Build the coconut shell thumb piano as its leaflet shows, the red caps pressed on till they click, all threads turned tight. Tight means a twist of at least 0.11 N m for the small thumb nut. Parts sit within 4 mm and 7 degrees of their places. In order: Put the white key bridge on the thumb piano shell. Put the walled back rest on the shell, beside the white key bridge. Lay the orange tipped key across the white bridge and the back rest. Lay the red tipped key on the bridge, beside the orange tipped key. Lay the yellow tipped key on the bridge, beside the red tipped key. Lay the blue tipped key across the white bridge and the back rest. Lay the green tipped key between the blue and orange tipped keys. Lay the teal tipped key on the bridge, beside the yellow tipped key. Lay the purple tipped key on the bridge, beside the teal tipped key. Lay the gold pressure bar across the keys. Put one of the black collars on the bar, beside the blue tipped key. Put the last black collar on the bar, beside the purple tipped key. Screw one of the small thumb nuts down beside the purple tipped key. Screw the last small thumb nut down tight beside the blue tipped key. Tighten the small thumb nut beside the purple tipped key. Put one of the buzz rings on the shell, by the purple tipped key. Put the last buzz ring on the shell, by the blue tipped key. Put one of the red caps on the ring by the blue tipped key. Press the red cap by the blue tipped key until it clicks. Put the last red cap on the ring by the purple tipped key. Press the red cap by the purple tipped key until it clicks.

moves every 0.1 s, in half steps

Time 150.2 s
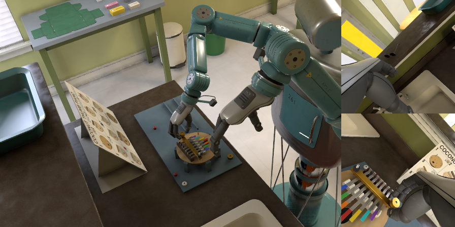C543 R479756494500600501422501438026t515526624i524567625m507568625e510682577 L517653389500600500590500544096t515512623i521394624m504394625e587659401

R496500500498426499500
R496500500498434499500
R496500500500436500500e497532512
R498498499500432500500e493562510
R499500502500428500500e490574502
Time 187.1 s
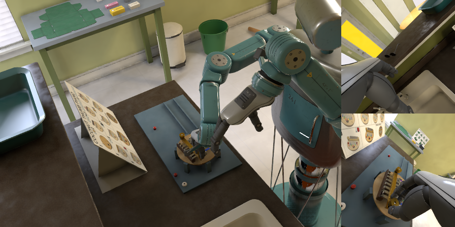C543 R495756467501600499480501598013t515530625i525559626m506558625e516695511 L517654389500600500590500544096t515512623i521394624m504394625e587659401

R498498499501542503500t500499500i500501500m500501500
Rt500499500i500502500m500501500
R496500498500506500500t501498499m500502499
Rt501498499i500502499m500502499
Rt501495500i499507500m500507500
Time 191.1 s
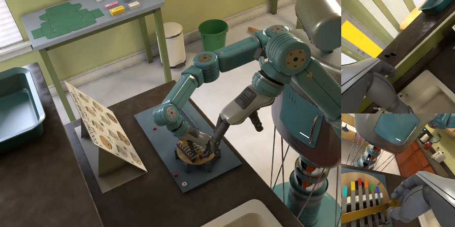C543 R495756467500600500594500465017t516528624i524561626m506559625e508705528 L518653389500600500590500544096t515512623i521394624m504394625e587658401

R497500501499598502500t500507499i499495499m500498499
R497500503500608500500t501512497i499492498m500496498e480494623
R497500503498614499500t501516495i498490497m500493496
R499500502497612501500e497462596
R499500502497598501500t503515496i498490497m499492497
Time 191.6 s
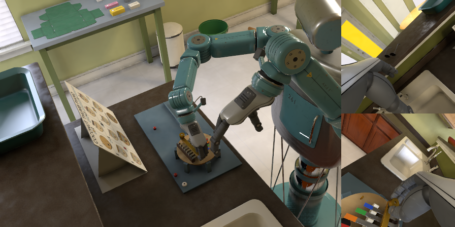C543 R494756467499600501525501403013t514531624i524560626m507559625e504702556 L517653389500600500590500544096t515512623i521394624m504394625e587658401

R499500502497584501500e504448539
R500500500498578499500m499493497
R502500501498576499500e502480510
R502500501499578502500
R502500501499582502500
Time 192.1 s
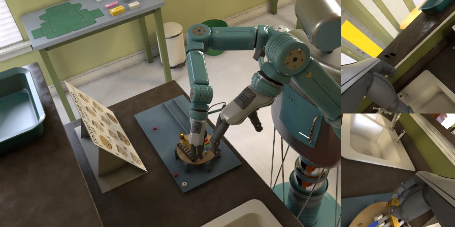C543 R494756467500600501456501410013t514531624i524559626m506558625e504694561 L517654389500600500590500544096t515512623i521394624m504394625e587659401

R500500500499592502500
R499500497499602502500
R499498497499608502500
R499498497499612502500e506500406
R499498497499614502500
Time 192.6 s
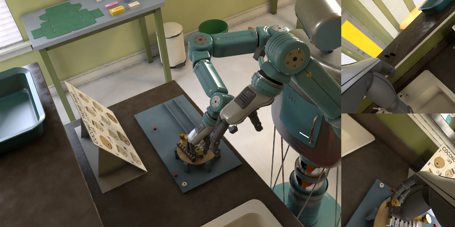C543 R494756467501600500402501483013t514530624i524559626m506558625e504695546 L517653389500600500590500544096t515512623i521394624m504394625e587658401

R501498498500614504500e519508397
R501500498501612503500e527498400
R501500498502612501500e534484403
R501500498502614501500e541474407
R501498498501612503500e543480412
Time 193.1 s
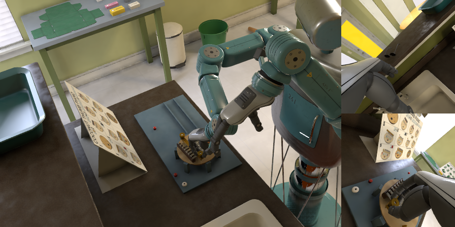C543 R495756467501600500434501575013t514531624i524559626m506558625e511693521 L517654389500600500590500544096t515512623i521394624m504394625e587659401

R500498496501604503500t504515495i498490496
R500498496501592503500t503512496i498492497m500496498
R499498497499570502500t501504499i499497499m500498499
R498498499499548502500t500499500i500501500m500500499e516510474
R498498499502526501500t500498500i500501500m500501500
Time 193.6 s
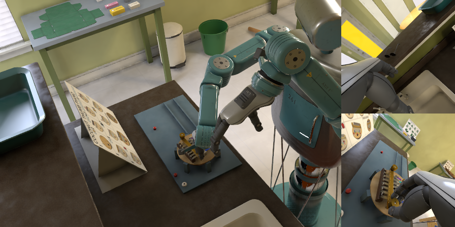C543 R495756467500600500493500600016t514529624i524561626m506560625e518696509 L517653389500600500590500544096t515512623i521394624m504394625e587658401

Rt500498500i500502500m500501500
Rt500498500i500502500m500502500
R500500500t501495500i500507500m500506500
Rt501497500m500507500
Rt501499500m500505500
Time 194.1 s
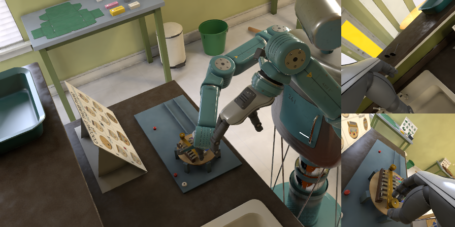C543 R495756467500600500494500600027t514525624i524567626m506567625e519697507 L517654389500600500590500544096t515512623i521394624m504394625e587658401

R500500500498492499500i500501499
R501500498498478499500
R501500498498454499500e482494525
R500500500500430500500
R500500500500412500500
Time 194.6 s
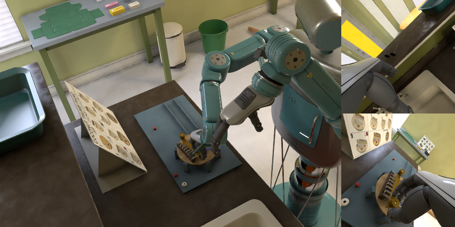C543 R495756467500600500456500590027t515526624i524567625m506568625e516695512 L517654389500600500590500544096t515512623i521394624m504394625e587659401

R500498500500400500500e472464555
R500500500500392500500
R499500502500390500500
R501500503500390500500e474468585
R502500501500390500500
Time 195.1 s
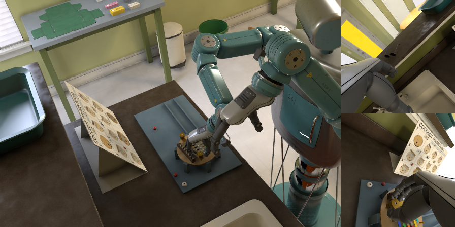C543 R494756467500600500401500513027t515526624i524567625m506568625e508687530 L517653389500600500590500544096t515512623i521394624m504394625e587658401

R502500501500388500500
R500500500500388500500e484494601
R499500502500390500500
R500500500498392499500e495500582
R500502500499402497500
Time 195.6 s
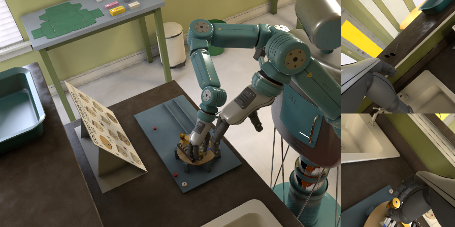C543 R495756467500600500436500423027t515526624i524567625m506568625e505685554 L517654389500600500590500544096t515512623i521394624m504394625e587659400

R497500501499418497500
R496500500500428500500
R496500498500432500500
R496500498500434500500
R498500499500434500500e491570505
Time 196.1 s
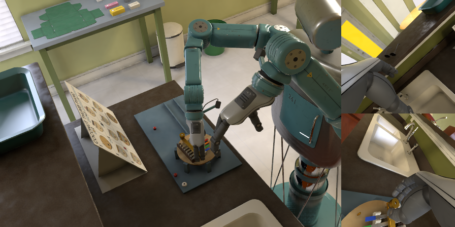C543 R494756467500600500494500400027t515526624i524567625m506568625e505688559 L517654389500600500590500544096t515512623i521394624m504394625e587658401

R498500499500430500500e492588494
R499502502500418500500e496582471
R500500500500404500500
R501502498500394500500
R501500498499390502500m500499500
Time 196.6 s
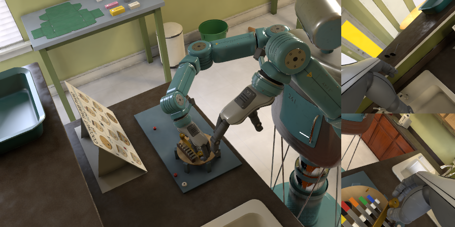C543 R494756467501600499569499428027t515526624i524567625m506568625e504705549 L517654389500600500590500544096t515512623i521394624m504394625e587658400

R501500498499394502500t500505500i500496500m500495500
R501500498502402501500
R501500498504422502500m500495500
R500500500503446503500t500501500i500496500m500495500
R500500500503480503500t500499500m500495500
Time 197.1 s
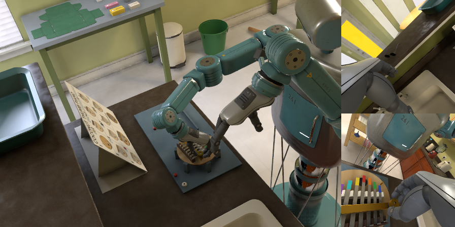C543 R495756467502600499599498488018t515528625i524562625m506561625e510706523 L517654389500600500590500544096t515512623i521394624m504394625e587658400

R498500499503514503500i500496500m500495500e493492519
R498500499501546503500i500496500m501500500
R497500501501572503500i500496500m500501500
R497500503500592500500t500503499i499500500m500498499e471502614
R497500503500606500500t501509498i499498499m500495498
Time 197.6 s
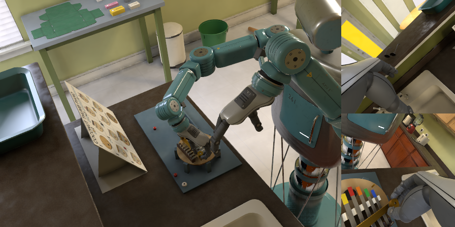C543 R495756467500600500578500437016t515528624i524560626m506559625e505706539 L517653389500600500590500544096t515512623i521394624m504394625e587658401

R497500501500612500500t501515496i498495498m500492497
R498500499497612501500t502515496i498493498m499491497e496468599
R499500502497602501500t502515496i498492497m499491496
R499500502498586499500e503446541
R500500500498576499500t501514496
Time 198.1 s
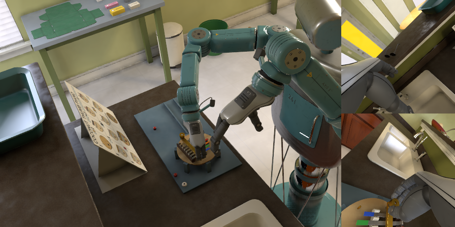C543 R494756467500600501500501400013t515530624i523559625m506558625e504697560 L517653389500600500590500544096t515512623i521394624m504394625e587658401

R502498501498574499500m500492497e506444507
R502500501498572499500
R502500501500572500500
R500500500499580502500
R500498500499594502500
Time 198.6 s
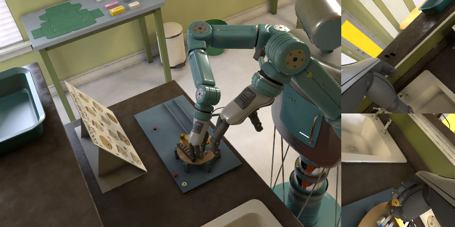C543 R495756467501600500436500424013t515530624i523559625m507558625e504689558 L517654389500600500590500544096t515512623i521394624m504394625e587658400

R501498498499604502500e500498429
R501498498500608500500
R499498497500610500500i499494498e511500401
R499498497502612501500
R501498498502612501500e523510398
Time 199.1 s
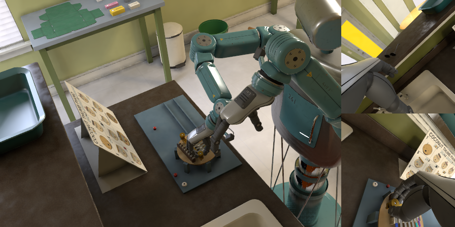C543 R494756467501600499401501512013t515530624i523559625m507558626e506690537 L517653389500600500590500544096t515512623i521394624m504394625e587658401

R503500499502612501500
R503500497502610501500e532516413
R502498496502610501500
R502498496500606500500
R502500496500598500500e533522438
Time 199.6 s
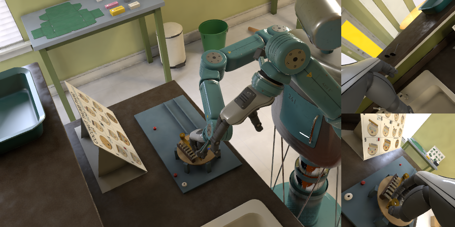C543 R495756467500600499455501589013t514530624i524559625m507558626e513696516 L517654389500600500590500544096t515512623i521394624m504394625e587658401

R501500498500580500500t501507498i500497499m499495498e530506450
R501498498500558500500t500499500i500499500m500499500e524496463
R501498498500536500500i500501500m500501500
Rt500499500i499502500m500502500
Rt500498500i500502500m500502500
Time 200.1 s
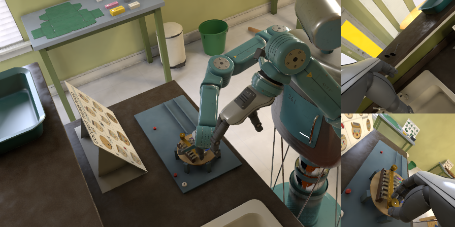C543 R495756467500600499491500600017t514529624i524562625m506561626e518697508 L517654389500600500590500544096t515512623i521394624m504394625e587658401

R501500498t500497500i500503500m500502500
Rt500496500i500505500m500508499
Rt501498500m500506499
Rt501500500
hold
R500500500500498500500
